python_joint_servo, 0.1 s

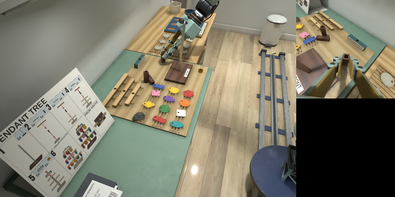R joints 19 49 105 88 35 42, 931 -100 927, 51 43 -74, 64 -77 0, 21. Torso joints 160. Base. Camera 605 1036 1656, 26 -68 -68, -93 -36 0
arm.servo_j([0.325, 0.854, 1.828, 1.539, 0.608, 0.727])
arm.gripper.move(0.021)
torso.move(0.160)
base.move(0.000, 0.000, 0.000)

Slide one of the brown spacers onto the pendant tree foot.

arm.servo_j([0.333, 0.811, 1.791, 1.348, 0.655, 0.866])
arm.gripper.move(0.014)
